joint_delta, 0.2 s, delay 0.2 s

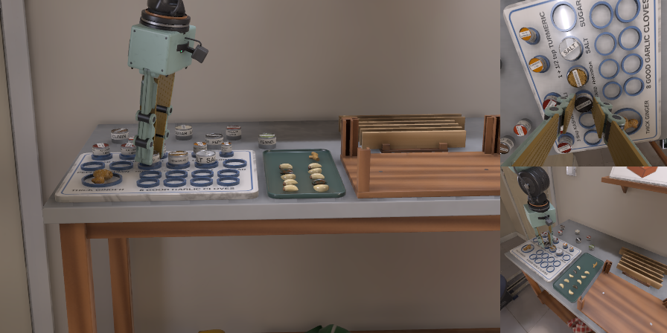R joints 55 49 105 15 33 42, 494 -571 51, 6 17 -98, -94 34 0, 37. Torso joints 165. Camera -1024 -741 472, 96 -1 -29, -2 -100 -1

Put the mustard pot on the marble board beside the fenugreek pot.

R499500503498492502498
